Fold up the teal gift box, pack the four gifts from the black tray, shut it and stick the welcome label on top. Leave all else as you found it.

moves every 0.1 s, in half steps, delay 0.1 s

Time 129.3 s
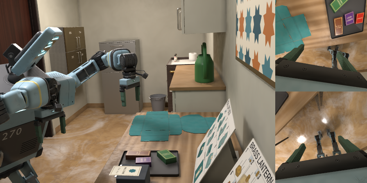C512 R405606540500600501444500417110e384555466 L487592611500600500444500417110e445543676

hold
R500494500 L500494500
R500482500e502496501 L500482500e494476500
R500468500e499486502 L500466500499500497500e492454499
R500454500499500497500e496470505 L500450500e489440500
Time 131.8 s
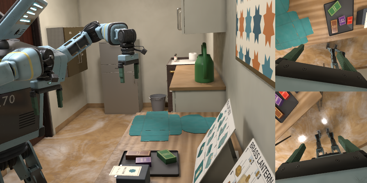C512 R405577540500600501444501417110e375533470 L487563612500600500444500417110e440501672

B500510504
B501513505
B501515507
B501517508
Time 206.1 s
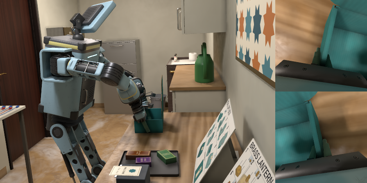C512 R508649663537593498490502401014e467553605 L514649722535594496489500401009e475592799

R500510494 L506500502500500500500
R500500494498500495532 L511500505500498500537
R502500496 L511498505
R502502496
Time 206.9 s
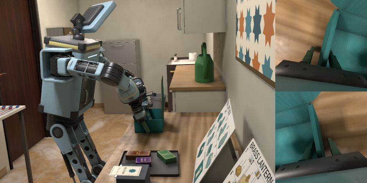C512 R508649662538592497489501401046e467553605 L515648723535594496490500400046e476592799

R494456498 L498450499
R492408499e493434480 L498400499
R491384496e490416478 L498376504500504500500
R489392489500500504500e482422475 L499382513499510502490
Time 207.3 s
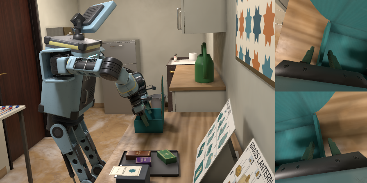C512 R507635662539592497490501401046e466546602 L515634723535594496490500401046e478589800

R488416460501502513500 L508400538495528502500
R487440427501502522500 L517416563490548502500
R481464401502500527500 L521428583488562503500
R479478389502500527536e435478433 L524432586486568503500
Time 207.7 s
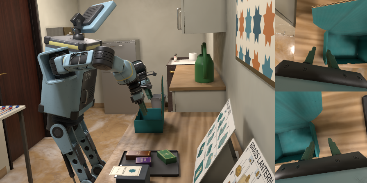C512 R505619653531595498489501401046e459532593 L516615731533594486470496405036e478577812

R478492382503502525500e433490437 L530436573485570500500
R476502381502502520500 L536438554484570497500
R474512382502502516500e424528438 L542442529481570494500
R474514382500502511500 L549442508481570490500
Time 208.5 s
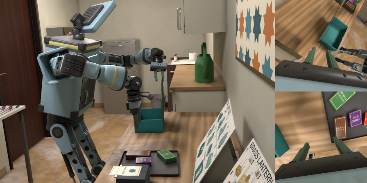C512 R494620601507600500486501401082e429535569 L535588743500581442402489486036e475563824

R471514384500502511500 L534472475487540490500
R472514391500502511500 L513492490
R482508434
R494502478
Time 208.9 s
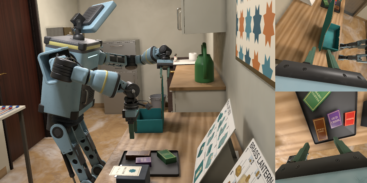C512 R488623577500600501485501401082e419539565 L541583739489577436401495511036e484563813

hold
hold
hold
hold
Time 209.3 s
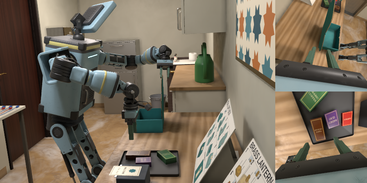C512 R488623576500600501485501401082e418539564 L541583739490577437401495510036e484563813

R500500500
L497500501
R501500498
hold
hold
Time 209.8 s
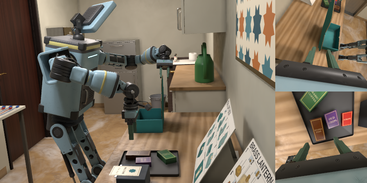C512 R488622576500600501485501401082e418539564 L541583739490577437401495510036e483563813

hold
R498510504501500503500e497526497 L501512498e502514496
R496532505e491572492 L501534498501500503500e507554490
R495552502501502503500e486606487 L501552498500500504500e511590483
R498550499e483610489 L499550497e513598484
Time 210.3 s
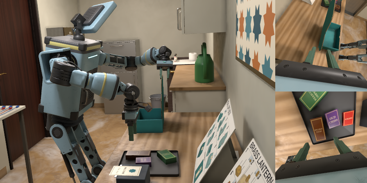C512 R488625577499600501485501401082e417546564 L541586739490577437401495510036e484568812

R503530499e483596493 L500526500499500497500e514582488
R504512500500500496500e486574496 L499510502500502496500e512558488
R506496500e489546500 L499494502e505530487
R505490498e495518502 L501488498499500497500
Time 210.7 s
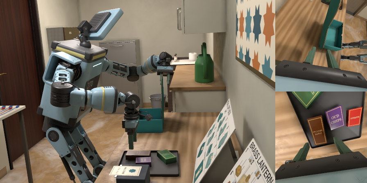C512 R488634577498600501485501401082e414567562 L541594739489577437401494510036e487586809

hold
hold
hold
R519546506500500500485
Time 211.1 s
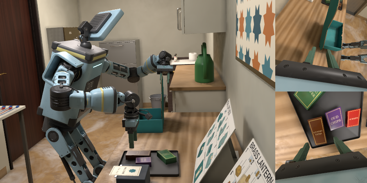C512 R488632576500600501485501401082e413569562 L541593739490577436401496510036e487587808

R535588510498500499481
R527586509
R510556502498500499460
R500528500498500499460 L497500501
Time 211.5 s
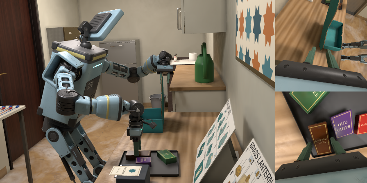C512 R493645578500600500485500401063e419575565 L541593739490577436401496510036e487587808

R497516501500500500490
R497516501502500501490
R498508504500500500490
R500470506
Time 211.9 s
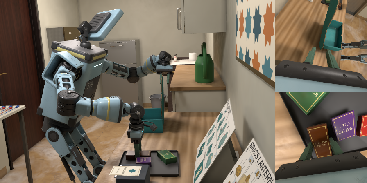C512 R494647577500600500484500401054e419576565 L541593739490576436401496510036e487587808

R501430518
R509420550
R514446584500498500500
R520466606e546506515
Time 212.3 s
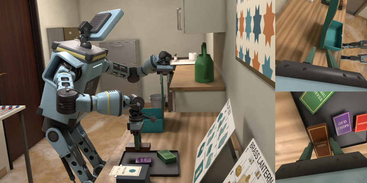C512 R494636582501600500484500401054e420573564 L541593739490576436401496510036e487587808

R522472613502498501500
R520476617502496501500
R519476619
R522476618500498500500
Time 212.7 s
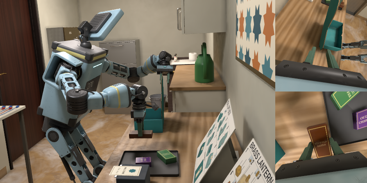C512 R498630606500600500487500401054e431576569 L541593739490577436401496510036e487587808

R520478617500498500500
R520480617e575510553
R520484617500498500500
R520488617
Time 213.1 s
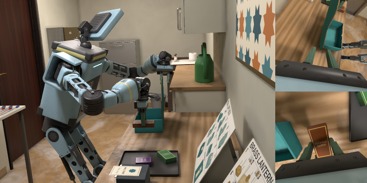C512 R502625631500600500488500401054e447580579 L541593739490577436401496510036e487587808

R519492619500498500500
R521494620501498498500e570492575
R519498619e567482578
R520500617e559490586
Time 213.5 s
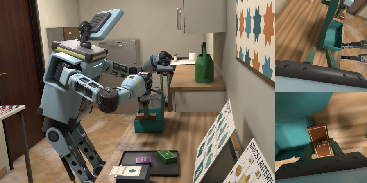C512 R506623657500600500489500401054e463581596 L541593739490577436401496510036e487587808

R519500619e553500596
R520500617e544500601
R522500618e538496605
R519500619501500498500e532494609
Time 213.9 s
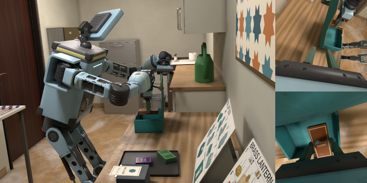C512 R511623682500600500489500401054e474580616 L541593739490577436401496510036e487587808

R516502611e524492603
R512498568
R506498522
hold
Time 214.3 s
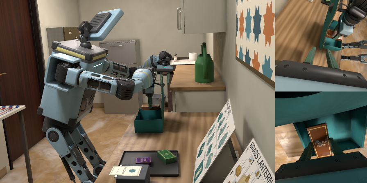C512 R514623704500600500489500401054e479578636 L541593739490576436401496510036e487587808

hold
hold
hold
R502546501
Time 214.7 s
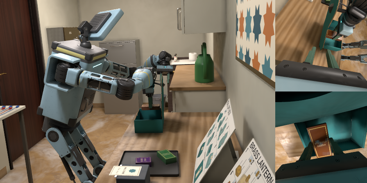C512 R514623704500600500489500401054e479578636 L541593739490577436401496510036e487587808

R502592501500502500500
R502604501
R504588502
R502566501
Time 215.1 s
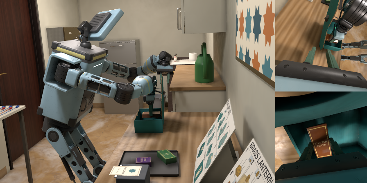C512 R515638704500600500488500401054e477585638 L541593739490577436401496510036e487587808

R498546499500502500520
R501522498
hold
R500502500
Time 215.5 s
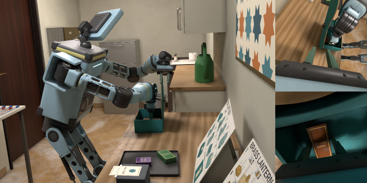C512 R515649704500600500487500401073e475590639 L541593739490577436401496510036e487587808

R497492501
R500446500e513472490
R501396498e521450485
R498380488e519446480
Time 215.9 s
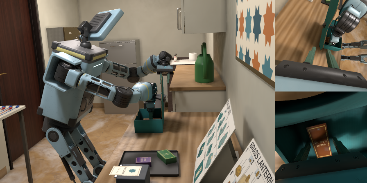C512 R515645704500600500487500401074e476588638 L541593739490576436401496510036e487587808

R493396475e512456471
R488432441e501474442
R482466408e487492412
R479486385
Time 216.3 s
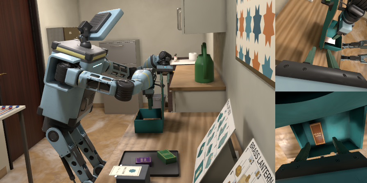C512 R514624700500600500488500401074e478579630 L541593739490576436401496510036e487587808

R475496374
R475502370
R475504370
R476504371499502502500
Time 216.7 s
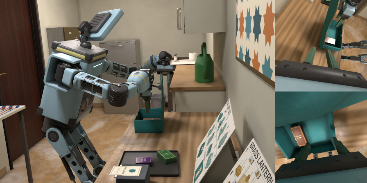C512 R509621672501600500487500401074e470580607 L541593739490576436401496510036e487587808

R480504372499504502508e433486407
R488506373499512502500e433482417
R501506374500522500500
R515512376500534500500
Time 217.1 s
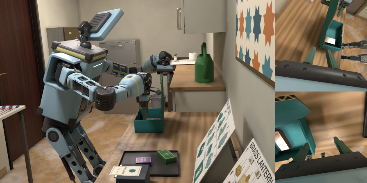C512 R505622648500600500485500401082e456578586 L541593739490576436401496510036e487587808

R527514375499542502500
R535516376499548502500
R539518377498552499500
R541518378498554499500
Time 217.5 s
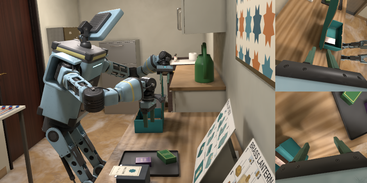C512 R510625618500600501455500411082e445576577 L541593739490576436401496510036e487587808

R541518378498556499500e496490494
R541516376498556499500e504488500
R541516378498554499500
R539516386498550499500
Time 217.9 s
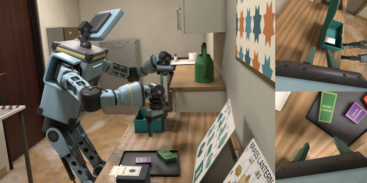C512 R519629591500600500423500436082e444575576 L541593739490577436401496510036e487587808

R537514396499546497500
R527510427499534497500
R513504469
hold
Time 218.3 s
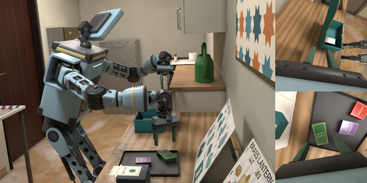C512 R526632571500600501407500463082e450574580 L541593739490577436401496510036e487587808

R502498501
hold
hold
R500532500
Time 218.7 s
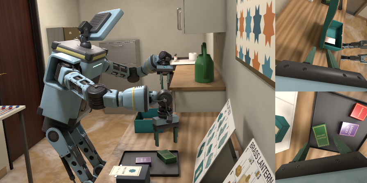C512 R527632569500600500406501466082e451574580 L541593739490576436401496510036e487587808

R497578501499500502481
R496590500
R500566500500500500460
R500534500499500497460
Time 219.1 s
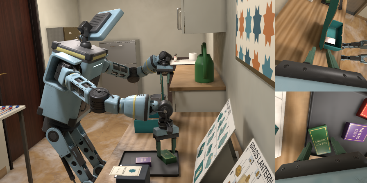C512 R526646569499600500406499466056e452579583 L541593739490577436401496510036e487587808

R497518501500500500460
R497518501499500502490
R497518501500500500490
R496490505500498500490
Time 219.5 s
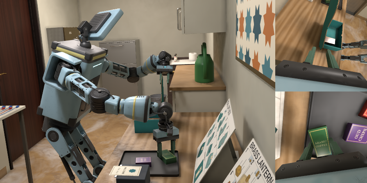C512 R527647569500600500406500466053e452580584 L541593739490576436401496510036e487587808

R495446511500496500500e485474474
R492420534500486500500
R479432569502470501500
R470462598502456501500
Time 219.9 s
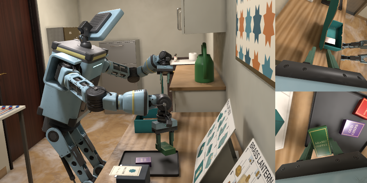C512 R525636574500600499409500458053e449576580 L541593739490576436401496510036e487587808

R466474607502450501500
R465478613502448501500
R464480617501448503500
R464480617501450503500e506498502
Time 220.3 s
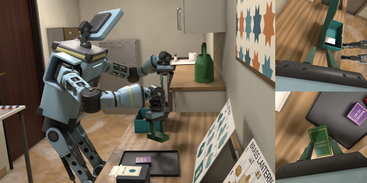C512 R517630597501600499430500428053e443577576 L541593739490576436401496510036e487587808

R464478615502448501500e512496507
R466478616502448501500e520500515
R466480616502450501500e529504523
R473484616499456502500e541508532
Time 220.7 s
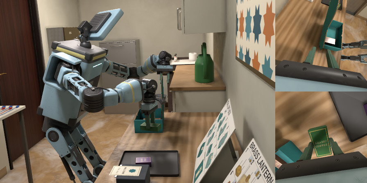C512 R509626622500600500462500408053e446577577 L541593739490576436401496510036e487587808

R481486616500464500500e549508543
R494488617500472500500
R503494616502482501500
R513498618502490501500
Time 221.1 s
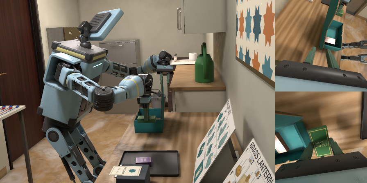C512 R506624643500600499484500401053e456578586 L541593739490577436401496510036e487587808

R522500618500496500500
R524500619e560502595
R524500619e555498597
R517500588e536498574
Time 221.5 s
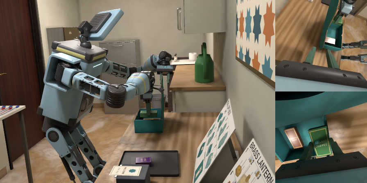C512 R510623672499600500489500401053e469580605 L541593739490577436401496510036e487587808

R508500538
R502498505
hold
hold
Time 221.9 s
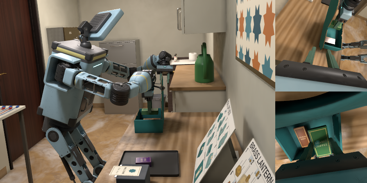C512 R512623680500600500489500401053e474580615 L541593739490576436401496510036e487587808

hold
R500548500
R501592498
R501604498
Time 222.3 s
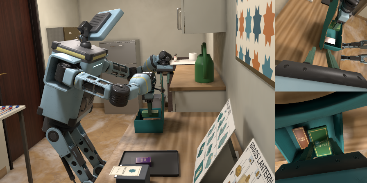C512 R512630680499600500488500401053e473582615 L541593739490576436401496510036e487587808

R502588501501502498500
R499568502
R498546499498500499520
R500522500
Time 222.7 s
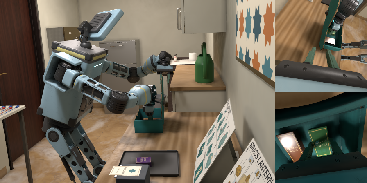C512 R512646680500600500487500401053e470591617 L541593739490576436401496510036e487587808

R500516500500500500500
hold
R498490499e502490494
R500446500e511472489
